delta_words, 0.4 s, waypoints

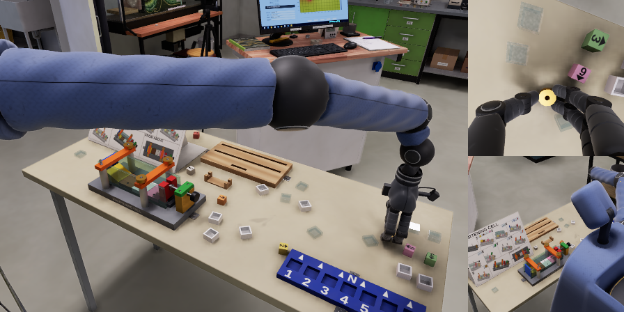R 453 706 738, 0 100 -1, -28 -1 -96, 21, tips 0 -23 175, 15 20 177, -15 21 177. Base. Camera 727, 1 53 85, 100 -2 0

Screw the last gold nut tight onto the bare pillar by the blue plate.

R left 5 up 23 away 1 ccw 1 close 15t500511497i500492498m500492498 B500500500
